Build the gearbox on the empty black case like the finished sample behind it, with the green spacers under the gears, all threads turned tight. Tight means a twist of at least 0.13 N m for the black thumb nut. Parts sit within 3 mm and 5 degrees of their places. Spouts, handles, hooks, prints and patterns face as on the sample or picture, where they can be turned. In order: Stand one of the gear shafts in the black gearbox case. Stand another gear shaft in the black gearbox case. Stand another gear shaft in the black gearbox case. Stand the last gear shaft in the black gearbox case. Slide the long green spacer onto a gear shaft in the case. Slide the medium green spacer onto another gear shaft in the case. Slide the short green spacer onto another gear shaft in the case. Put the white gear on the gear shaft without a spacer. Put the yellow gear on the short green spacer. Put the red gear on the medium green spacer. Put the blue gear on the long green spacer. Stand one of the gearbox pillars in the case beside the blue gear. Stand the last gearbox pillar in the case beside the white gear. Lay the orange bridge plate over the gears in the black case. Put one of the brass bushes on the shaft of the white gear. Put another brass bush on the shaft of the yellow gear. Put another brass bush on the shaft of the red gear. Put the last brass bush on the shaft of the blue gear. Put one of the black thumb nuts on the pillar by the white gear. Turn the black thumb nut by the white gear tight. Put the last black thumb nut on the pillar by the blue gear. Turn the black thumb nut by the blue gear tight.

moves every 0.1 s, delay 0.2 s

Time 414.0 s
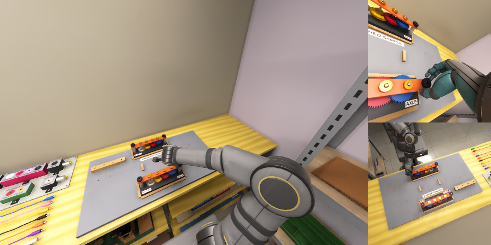C533 R493631354501600503509497600030t513518605i521561606m505561605e557562283

R501499502501429501500
R501500502500429501500
R501501502500428500500
R500501501500427500500e498569557
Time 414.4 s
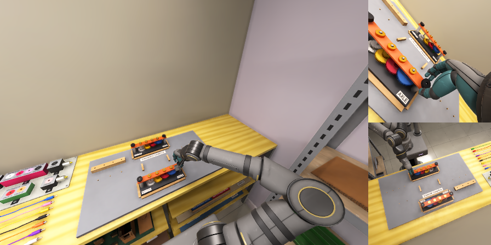C533 R493631354497600503432496573030t513518605i521561606m505561605e578588290

R500501501501427501500
R499501501500427501500
R499501501500428501500e457519556
R499500501500428500500
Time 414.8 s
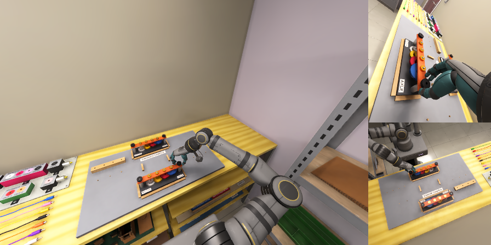C533 R493631354495600499400495497030t513518605i521561606m505561605e574608309

R500500501501428500500e447487543
R500499501501428500500e446464532
R499498501501431500500e447452521
R499498501501436500500e447440508
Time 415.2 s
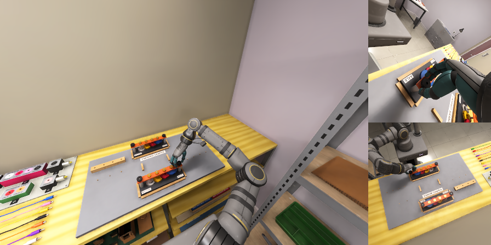C533 R493631354496600496438494422030t513518605i521561606m505561605e558606325

R499498501501446500500e451438496
R500498500501459500500e458444489
R501498500501473500500e470462489
R501499500501486500500
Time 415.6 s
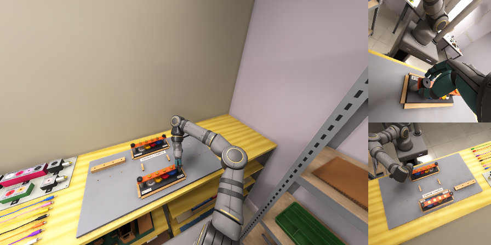C533 R493632354500600495511495401030t513518605i521561606m505561605e541586326

hold
hold
hold
R500500501500500500500t500504500i499495500m500497500
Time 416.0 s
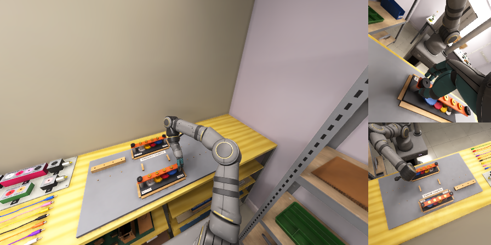C533 R493631354501600495523495403030t513518605i521561606m505561605e537581325

Rt500506500i499493500m500495500
Ri500493500m500495500
Rt500505500i500495499m500495500
Rt500501500m500499500
Rt500506498i499495498m500498499
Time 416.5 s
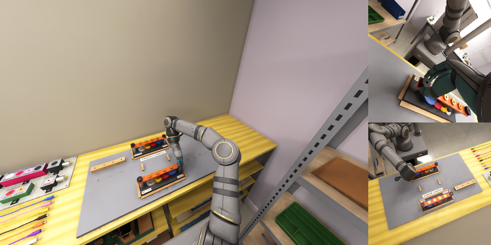C533 R493631355501600495523495403020t513523605i520555606m505555605e537582325

Rt501511497i499493498m500496498
Rt501513496i499492498
R500499500500501500500t501513496i499491498m500495498
R500500500500508500500
R501500500500518500500
R501500500500532500500
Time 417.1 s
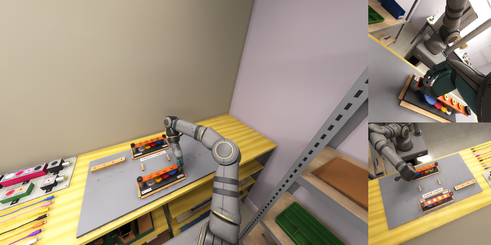C533 R493632354500600495518495402017t513524604i521554606m506554605e537582325

R501499500500545500500
R501499499500557500500t502510497i498493498m499496499
R501499499500565500500m499497499
R501499499499570500500t503511497m500496499
